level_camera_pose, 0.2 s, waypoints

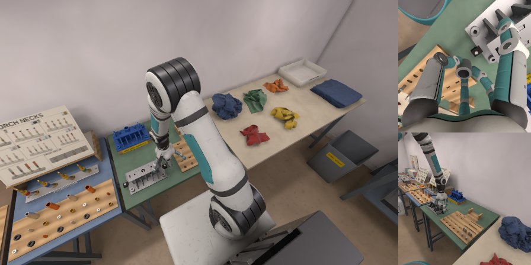R -177 831 451, 1 100 0, -44 0 90, 26, tips 0 -21 147, 90 -29 145, 12 16 147, -13 17 147, -90 -29 145. Base. Camera 1733, 0 79 62, 100 0 0
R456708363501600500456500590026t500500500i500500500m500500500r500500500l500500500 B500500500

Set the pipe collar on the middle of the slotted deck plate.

R443706358500600499455501589011t500510495m495494497r505491496
